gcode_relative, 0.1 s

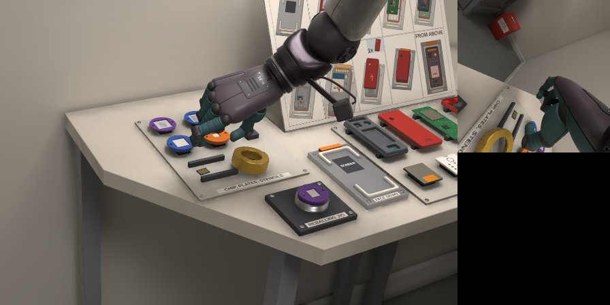R 551 219 66, 41 19 -89, -16 98 13, 32, tips 15 14 108, 16 79 108, 6 44 74, -10 40 66, -22 39 60. Base. Camera -221 682 608, 72 -46 -53, -49 -87 9

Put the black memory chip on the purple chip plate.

G91 G1 X3.5 Y2.3 Z-5.3 A-1.4 B3.3 C0.0 S19.1
M100 (thumb) 2.1 12.3 -1.6
M100 (index) 2.0 -12.1 -0.9
